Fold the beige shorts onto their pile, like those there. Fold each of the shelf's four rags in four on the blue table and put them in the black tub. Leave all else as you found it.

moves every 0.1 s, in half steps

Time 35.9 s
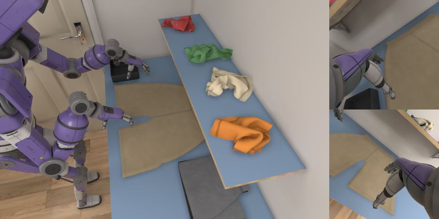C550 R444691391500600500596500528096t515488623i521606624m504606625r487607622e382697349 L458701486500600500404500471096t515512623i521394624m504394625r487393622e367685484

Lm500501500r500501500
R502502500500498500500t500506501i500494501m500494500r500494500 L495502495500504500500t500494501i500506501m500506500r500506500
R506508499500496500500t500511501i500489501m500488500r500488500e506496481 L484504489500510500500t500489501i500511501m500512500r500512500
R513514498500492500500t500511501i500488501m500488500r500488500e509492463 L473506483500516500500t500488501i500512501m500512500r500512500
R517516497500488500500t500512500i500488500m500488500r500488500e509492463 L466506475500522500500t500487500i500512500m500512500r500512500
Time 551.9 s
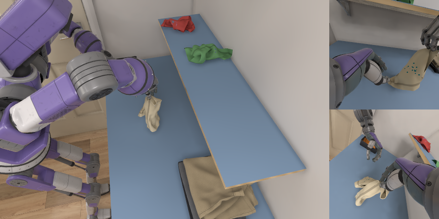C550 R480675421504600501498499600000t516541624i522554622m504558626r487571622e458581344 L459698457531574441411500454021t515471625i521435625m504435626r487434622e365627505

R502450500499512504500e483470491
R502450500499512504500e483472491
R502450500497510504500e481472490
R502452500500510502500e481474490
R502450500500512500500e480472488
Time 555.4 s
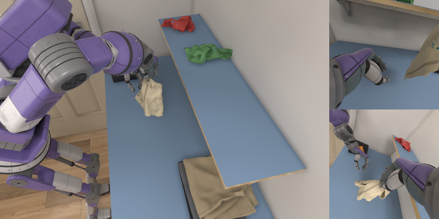C550 R480648420500600500518500598000t516541624i522554622m504558626r487571622e448567338 L459698457531574441411500454021t515471625i521435625m504435626r487434622e365627505

hold
hold
hold
hold
hold
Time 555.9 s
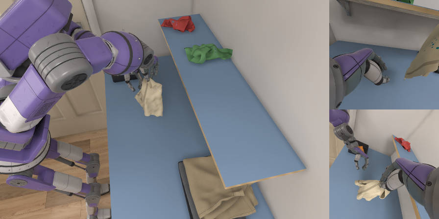C550 R480648420500600500518500598000t516541624i522554622m504558626r487571622e448567338 L459698457531574441411500454021t515471625i521435625m504435626r487434622e365627505

hold
hold
hold
hold
hold
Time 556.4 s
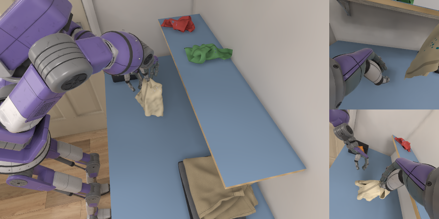C550 R480648420500600500518500598000t516541624i522554622m504558626r487571622e448567338 L459698457531574441411500454021t515471625i521435625m504435626r487434622e365627505

hold
hold
hold
hold
hold
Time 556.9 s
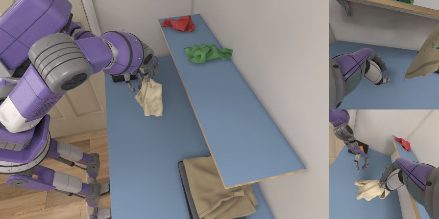C550 R480648420500600500518500598000t516541624i522554622m504558626r487571622e448567338 L459698457531574441411500454021t515471625i521435625m504435626r487434622e365627505

hold
hold
hold
hold
hold
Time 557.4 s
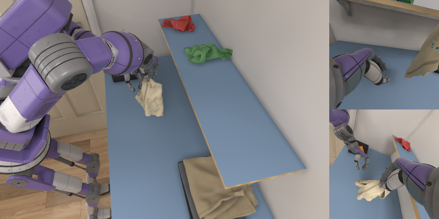C550 R480648420500600500518500598000t516541624i522554622m504558626r487571622e448567338 L459698457531574441411500454021t515471625i521435625m504435626r487434622e365627505

hold
hold
hold
L497504495498496498500m500499500
L494508489495490495500
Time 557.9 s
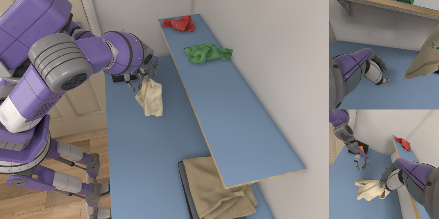C550 R480648420500600500518500598000t516541624i522554622m504558626r487571622e448567338 L459698456532574441412500453021t515471625i521435625m504435626r487434622e365627505

L493510482493484495500
L494514477491480494500
L495518471489478492500
L498520469489476492500
L502520468487474492500e540534493
